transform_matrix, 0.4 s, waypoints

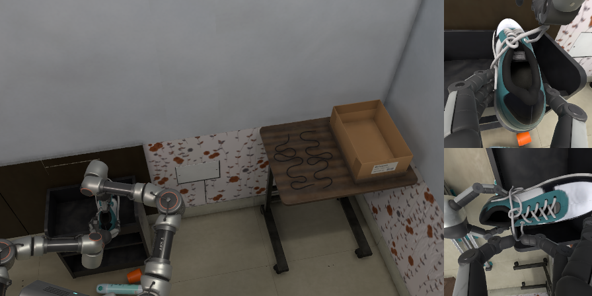R 635 -219 557, -2 0 -100, 94 -33 -2, 8, tips 0 -14 129, 23 103 129, 0 12 131, -23 100 132. L 603 -184 470, 84 -34 -43, -38 -93 -1, 75, tips 0 48 145, 23 -42 147, 0 -44 147, -23 -48 147. Base. Camera -541 -318 2212, 60 -22 -77, -36 -93 -2
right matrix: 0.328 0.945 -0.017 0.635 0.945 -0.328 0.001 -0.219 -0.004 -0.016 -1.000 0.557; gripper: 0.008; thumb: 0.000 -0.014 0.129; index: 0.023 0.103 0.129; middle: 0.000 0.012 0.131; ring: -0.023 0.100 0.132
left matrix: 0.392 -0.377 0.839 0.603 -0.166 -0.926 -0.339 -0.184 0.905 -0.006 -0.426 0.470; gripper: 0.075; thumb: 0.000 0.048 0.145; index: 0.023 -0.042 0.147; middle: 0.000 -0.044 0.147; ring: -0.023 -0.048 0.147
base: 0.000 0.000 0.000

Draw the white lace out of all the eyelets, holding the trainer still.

right matrix: 0.328 0.945 -0.018 0.636 0.945 -0.328 0.002 -0.192 -0.004 -0.017 -1.000 0.544; index: 0.023 0.102 0.129; ring: -0.023 0.104 0.128
left matrix: 0.392 -0.378 0.838 0.604 -0.168 -0.926 -0.339 -0.184 0.904 -0.008 -0.427 0.469; gripper: 0.060; thumb: 0.000 0.024 0.142; index: 0.023 -0.027 0.145; middle: 0.000 -0.029 0.145; ring: -0.023 -0.035 0.147
